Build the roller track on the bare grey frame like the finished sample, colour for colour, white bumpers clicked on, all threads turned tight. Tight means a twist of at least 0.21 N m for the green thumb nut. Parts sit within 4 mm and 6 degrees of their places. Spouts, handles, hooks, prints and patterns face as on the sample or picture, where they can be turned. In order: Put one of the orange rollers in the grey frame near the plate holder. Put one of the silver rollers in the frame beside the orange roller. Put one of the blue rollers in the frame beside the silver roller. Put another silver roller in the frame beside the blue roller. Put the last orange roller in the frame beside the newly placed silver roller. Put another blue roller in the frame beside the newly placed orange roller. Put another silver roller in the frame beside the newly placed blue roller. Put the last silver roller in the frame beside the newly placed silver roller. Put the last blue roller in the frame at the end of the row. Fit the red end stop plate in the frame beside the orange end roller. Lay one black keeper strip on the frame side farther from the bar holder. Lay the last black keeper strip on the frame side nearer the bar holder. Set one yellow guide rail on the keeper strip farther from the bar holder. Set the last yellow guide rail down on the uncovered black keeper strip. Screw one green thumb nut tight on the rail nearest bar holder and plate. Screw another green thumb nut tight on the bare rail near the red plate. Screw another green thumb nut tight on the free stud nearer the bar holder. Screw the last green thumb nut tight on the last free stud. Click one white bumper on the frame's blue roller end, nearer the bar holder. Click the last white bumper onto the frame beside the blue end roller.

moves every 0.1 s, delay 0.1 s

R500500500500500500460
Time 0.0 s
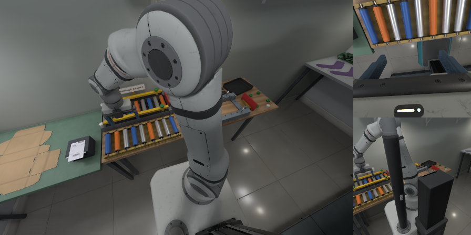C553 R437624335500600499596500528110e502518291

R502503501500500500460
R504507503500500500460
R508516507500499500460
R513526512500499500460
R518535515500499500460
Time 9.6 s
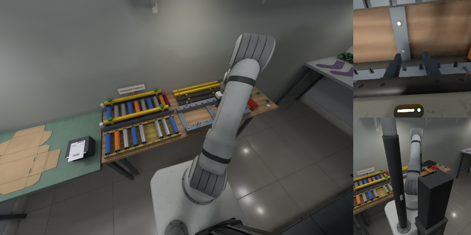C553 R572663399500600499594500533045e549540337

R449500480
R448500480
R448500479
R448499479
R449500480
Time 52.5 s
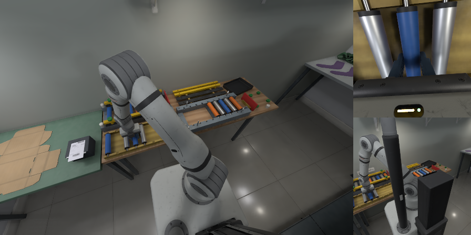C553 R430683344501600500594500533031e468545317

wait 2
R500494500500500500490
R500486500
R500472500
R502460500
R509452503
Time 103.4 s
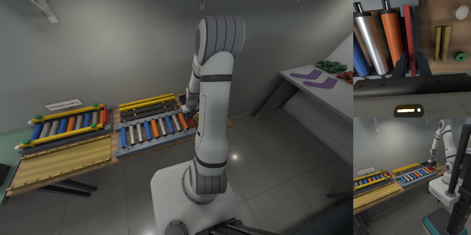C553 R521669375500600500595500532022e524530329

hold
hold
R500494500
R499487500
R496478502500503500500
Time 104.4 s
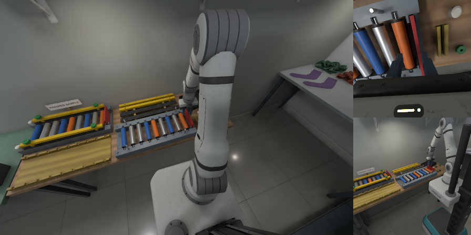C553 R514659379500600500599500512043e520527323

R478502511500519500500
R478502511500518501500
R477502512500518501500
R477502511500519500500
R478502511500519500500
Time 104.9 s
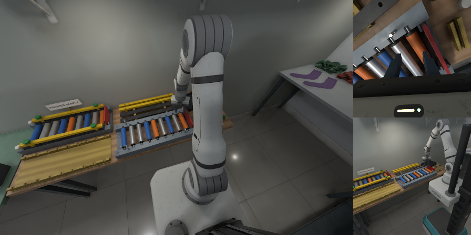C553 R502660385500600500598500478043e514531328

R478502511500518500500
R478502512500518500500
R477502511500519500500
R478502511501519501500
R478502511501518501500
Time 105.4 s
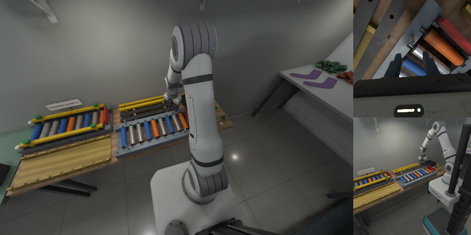C553 R491661390501600499586499450043e509534331

R478502511500518500500
R477502512500519500500
R477502512500519500500
R478501511500518501500
R478502511500518501500
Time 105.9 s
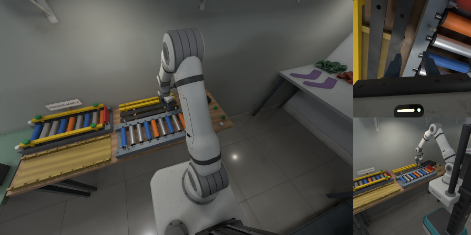C553 R478662397501600499562499421043e502539336

R478502511500518500500
R479502510500517500500
R482501509501515500500
R487501506501511500500
R492500504500507500500
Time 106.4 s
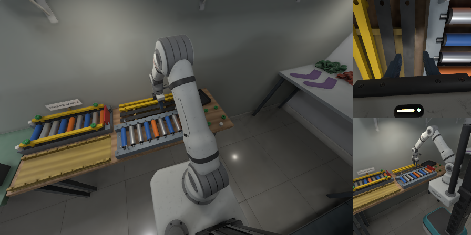C553 R468663402501600500536499407043e496544339

hold
hold
hold
hold
R495504499
R489509497
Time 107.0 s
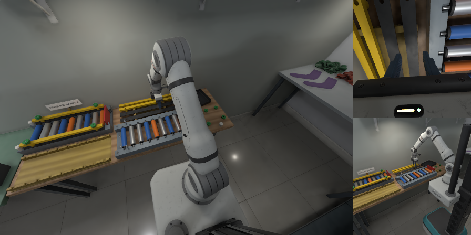C553 R466664402500600499532499405043e496545340

R480518493500500501500
R474524491
R478528492
R485527495
R493522498
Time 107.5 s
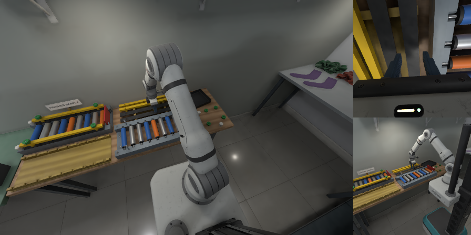C553 R456675399500600499532499405043e488552343

R497515499
R500507500
R501502500
hold
R500500500500500500482
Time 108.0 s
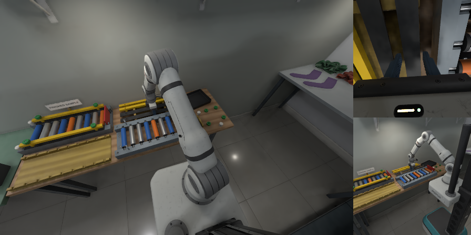C553 R455680399500600499532499405043e487554344

hold
hold
hold
hold
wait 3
R500493500
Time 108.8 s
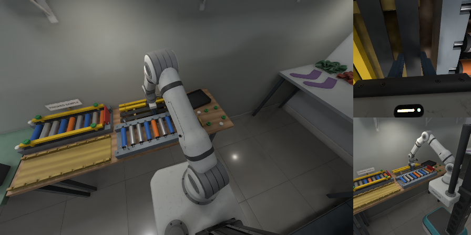C553 R455680399500600499532499405034e487555344

R500484500
R500470500
R501458498
R503452490
R507454480
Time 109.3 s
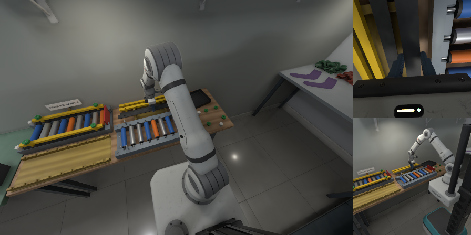C553 R456664397500600499532500405034e491545337

R512470465
R516486453
R518497446
R518499446
R518499446
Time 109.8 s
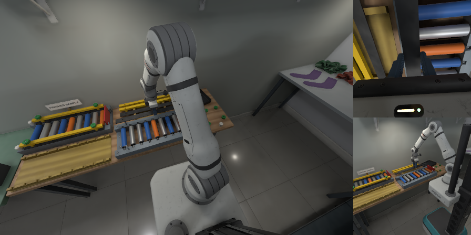C553 R464657374500600500532500405034e497530321

R518499446
R518499446
R518499447
R517500450
R515501456
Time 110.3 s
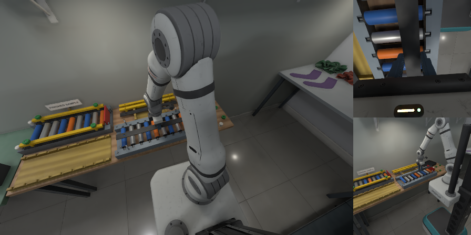C553 R473657349500600500532500405034e503523308

R510504470
R506507484
R502506494
hold
hold
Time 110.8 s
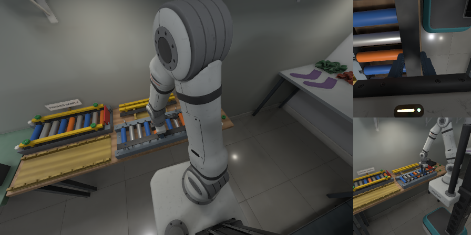C553 R477659337500600499532499405034e505520301

hold
R500502501
R499504500
R499506500
R500508500
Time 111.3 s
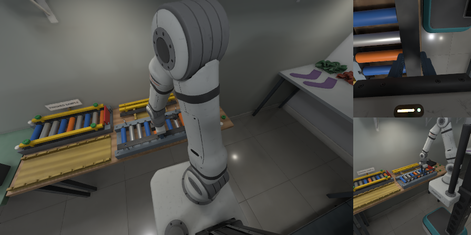C553 R476661338500600499532499405034e504521303

R501511500
R500515500
R500517500
R500517500
R500516500
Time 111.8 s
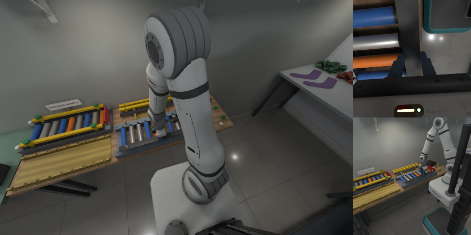C553 R477669338500600499532499405034e499525310

R500515500
R500512500
R500508500500500500510
hold
hold
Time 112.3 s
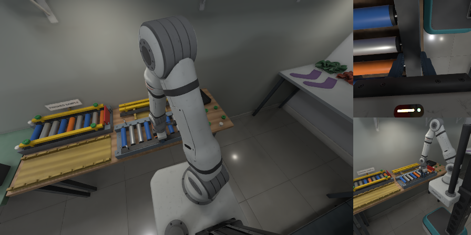C553 R477674338500600499532499405041e495528315

hold
hold
hold
R500493500
R500485501
R498475508
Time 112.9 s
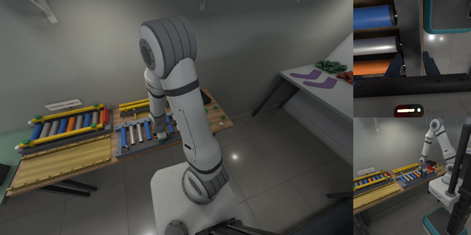C553 R477673338500600499532499405044e497526312

R496470520
R494479537
R492492550
R490500557
R490500557
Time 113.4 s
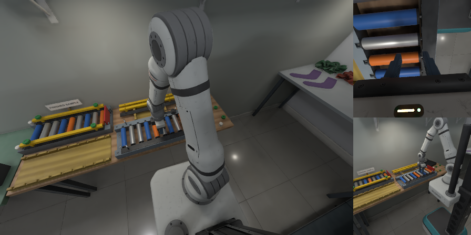C553 R473663355500600499532499405044e500527316

R491500556
R490500557
R490501558
R490500557
R490500557
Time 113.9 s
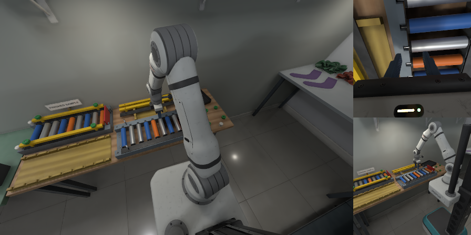C553 R468663385500600498532499405044e497538332

R490500556
R491501553
R492500547
R494500535
R496500522
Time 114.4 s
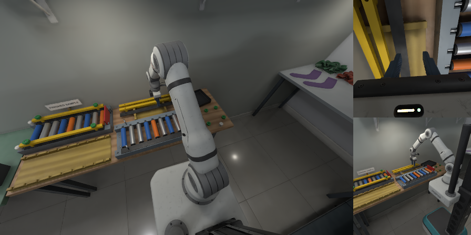C553 R463663412500600499532499405044e494552345

R498499510
hold
hold
hold
R496504498
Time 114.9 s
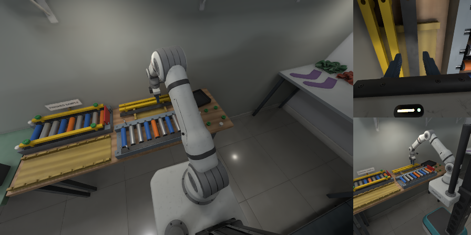C553 R462663416500600499532499405044e494553347

R490509496
R480518493
R474525491
R477529492501500500500
R485528495
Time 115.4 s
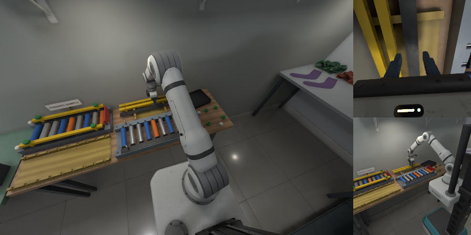C553 R455670413500600499532499405044e489557348

R493521497
R498515499
hold
R500502500
hold
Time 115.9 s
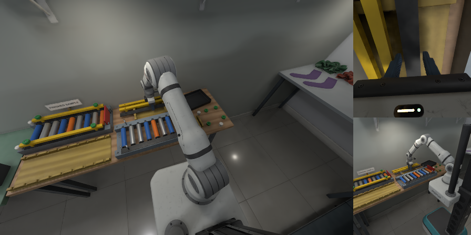C553 R451680412500600500532500405044e485563350

R500500500500500500482
hold
hold
hold
hold
hold
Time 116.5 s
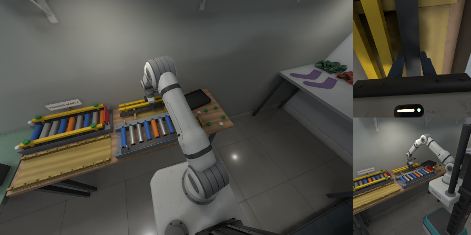C553 R451680412500600500532500405034e485563350

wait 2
R500493499
R500484499
R500469500
R501457498
R504451490
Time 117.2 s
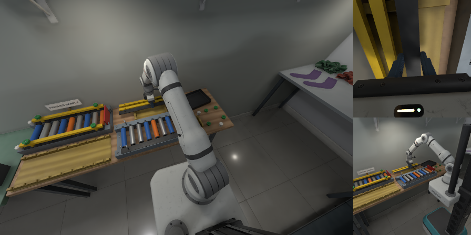C553 R451669412500600500532500405034e487557346

R507454478
R512470463
R516487452
R518498449
R516500454
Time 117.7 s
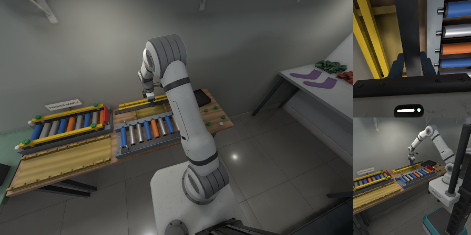C553 R457656393500600500532500405034e493539331

R511504468
R506507483
R502506494
hold
hold
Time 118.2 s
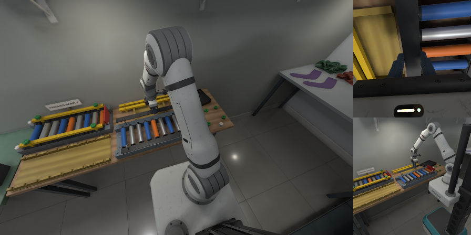C553 R461659383500600500532500405034e495535327

hold
R500502500
R500505500
R500507500
R500508500
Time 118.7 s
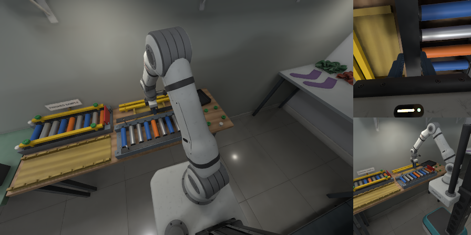C553 R461661383500600500532500405034e494536328

R500511500
R500514500
R500517499
R500518499
R500517500
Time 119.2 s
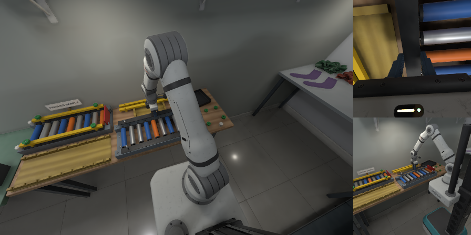C553 R461669383500600500532500405034e492540332

R500515500
R500511500
R500508499500500500510
hold
hold
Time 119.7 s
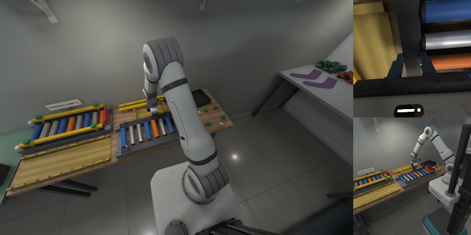C553 R461674383500600500532500405043e490543335

R500500500
hold
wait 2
R500494500
R500488500
R500477503
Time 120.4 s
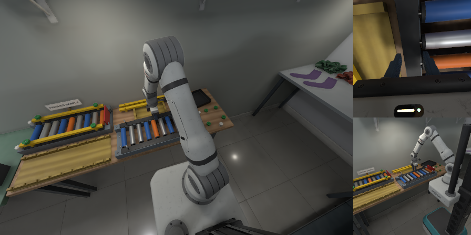C553 R461672383500600500532500405044e491542334

R500471510500500500488
R499476526
R497486540
R497494549
R497497551
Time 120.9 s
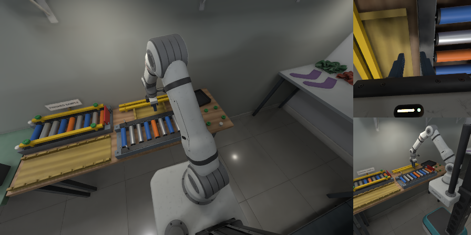C553 R459662399500600500532499405032e493544337

R497498550
R497498550
R497498545500500500500
R498498539
R498499527
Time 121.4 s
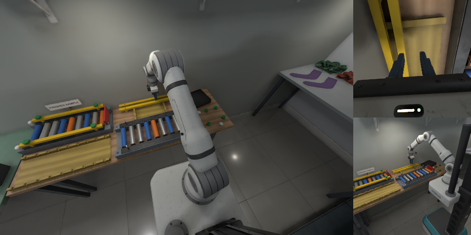C553 R458661423500600499532499405032e492559350

R499499517
R500499507
hold
hold
R500500500
hold
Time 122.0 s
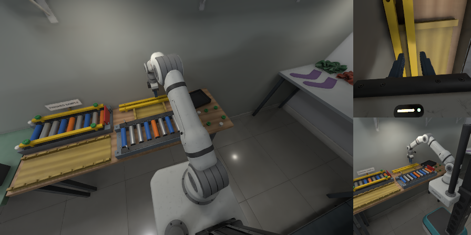C553 R457661428500600499532499405032e492562352

R496502499
R491506497
R482512494
R474518491
R468522489
R468525489
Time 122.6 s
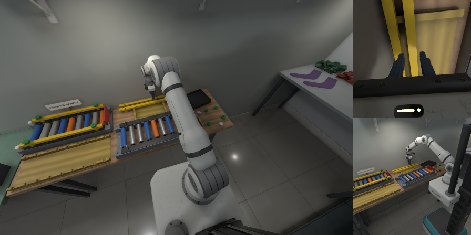C553 R449667425500600499532499405032e485567352

R477525492
R487524495
R495518498
R499512500
R501506500
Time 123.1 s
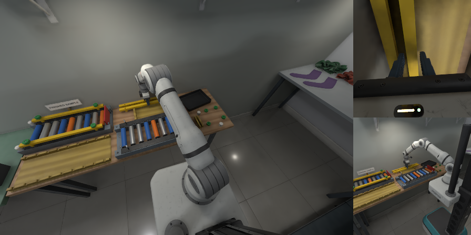C553 R440679422500600499532499405032e480574353

hold
hold
R500499500500500501482
hold
R500500500500500500500
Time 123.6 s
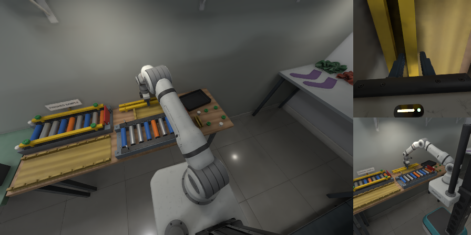C553 R440680422499600499532499405032e481574354

hold
hold
hold
hold
R500500500500500500490
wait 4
R500494500
R500486500
R500472500
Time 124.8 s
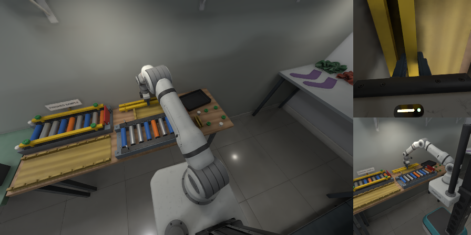C553 R440678422500600499532499405021e481572353

R500460499
R501450498
R502449493
R507459478
R513473463
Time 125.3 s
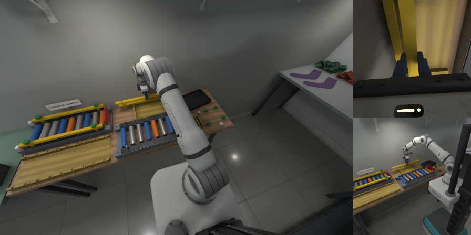C553 R441657420499600499532500405021e485558346

R516486453
R517494449
R517499448
R518499448
R518499448
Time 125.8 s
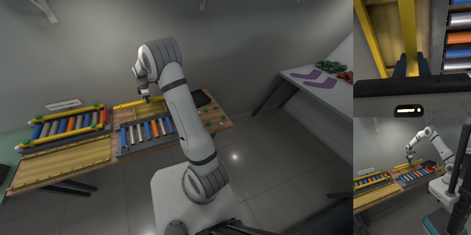C553 R450652395499600500532500405021e491538329

R518499448
R517499448
R518499448
R518499448
R517500448
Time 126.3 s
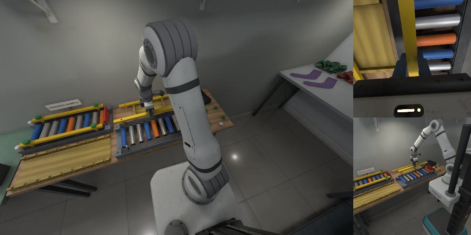C553 R459652367500600500532500405021e498526313

R517500448
R517499449
R516499453
R514501459
R510505472
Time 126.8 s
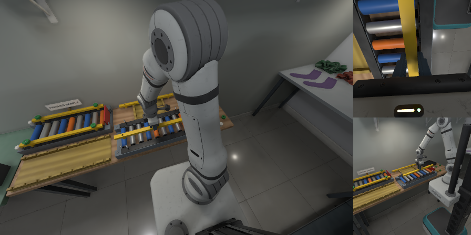C553 R468652341500600500532500405021e505519298

R506507485
R502505495
hold
hold
hold
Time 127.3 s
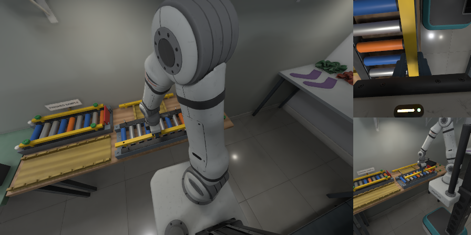C553 R471654335500600499532499405021e505519297

R499503500501500500500
R499506500
R500508500
R500510500
R500515500
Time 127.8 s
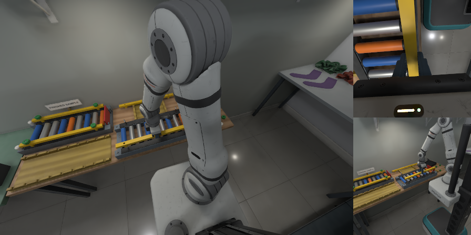C553 R471658335500600500532500405021e503520300

R500519500
R500520500
R500519500
R500514500
R500509500500500500510
